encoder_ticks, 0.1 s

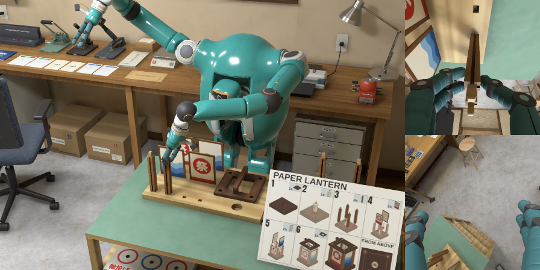R joints 41 120 2 97 -82 87 -25, 405 -522 525, 59 -29 -75, -68 -68 -28, 126, tips 0 -75 146, 12 74 147, -12 74 147. L joints 95 23 -68 60 -80 74 56, 548 -85 183, 0 -39 -92, 100 5 -2, 18, tips 0 18 145, 12 -17 147, -12 -17 146. Torso joints 482. Base. Camera 1924 715 1221, -78 -37 -51, -41 91 -3
2516,3411,2065,3148,1109,3043,1759,126,0,-75,146,12,74,147,-12,74,147,3127,2315,1269,2727,1133,2891,2688,18,0,18,145,12,-17,147,-12,-17,146,482,0,0,2048

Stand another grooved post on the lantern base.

2516,3411,2065,3148,1109,3043,1759,126,0,-75,146,12,74,147,-12,74,147,3139,2318,1274,2726,1139,2902,2691,3,0,11,143,12,-11,145,-12,-13,145,482,0,0,2048
